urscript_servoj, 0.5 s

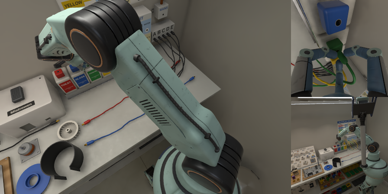R joints -24 41 79 -54 49 92, 662 141 184, 50 -41 -76, 65 -40 64, 20, tips 0 -14 129, 18 8 133, -17 9 132. Torso joints 307. Base. Head -32 58. Camera 28 174 695, 45 -28 -85, -53 -85 0
servoj([-0.4248, 0.7128, 1.3705, -0.9389, 0.8582, 1.6002])
rq_move(220)
set_thumb([0.000, -0.014, 0.129])
set_index([0.018, 0.008, 0.133])
set_middle([-0.017, 0.009, 0.132])
set_torso([0.307])
set_base([0.000, 0.000, 0.0000])
set_head([-0.5568, 1.0114])

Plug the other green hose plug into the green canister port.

servoj([-0.3775, 0.7154, 1.2671, -0.6692, 0.9004, 1.3389])
rq_move(219)
set_middle([-0.017, 0.010, 0.132])
set_base([0.000, 0.000, 0.0001])
